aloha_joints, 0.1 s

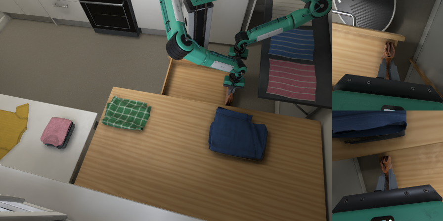R joints 78 8 -123 84 68 -59 -63, 544 -5 841, 15 -8 -99, -46 -89 0, 7. L joints 63 31 -116 117 48 -69 72, 344 105 838, 1 0 -100, 47 88 1, 7. Torso joints 800. Base. Camera 1106 -441 1984, -44 2 -90, 25 96 -9
[1.103, 0.545, -2.027, 2.045, 0.830, -1.208, 1.253, 0.07, 1.353, 0.133, -2.145, 1.470, 1.188, -1.029, -1.094, 0.06, 0.800, 0.000, 0.000, 0.000]

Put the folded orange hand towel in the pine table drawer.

[1.100, 0.538, -2.025, 2.042, 0.830, -1.217, 1.264, 0.04, 1.353, 0.137, -2.148, 1.476, 1.179, -1.024, -1.093, 0.04, 0.800, 0.000, 0.000, 0.000]
